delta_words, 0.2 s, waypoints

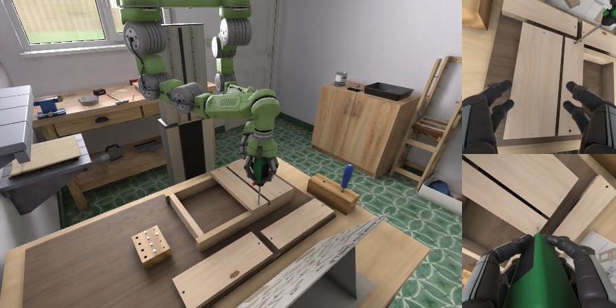R 98 489 663, 1 100 -2, 95 -1 -32, 19, tips 20 -17 144, 18 18 145, -18 16 145, -18 -17 145. L 102 542 889, 7 88 -48, -73 -29 -63, 87, tips 19 51 146, 18 -51 147, -18 -51 147, -18 51 147. Base. Camera 700, -1 52 86, 100 1 0

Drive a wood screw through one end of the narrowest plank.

R left 2 down 18 away 1 cw 1 close 14t498536476i500447458m500449458r500552458 L right 1 down 1 near 1 tipaway 0 open 1t500500500i500501500m500501500r500500500 B500500500
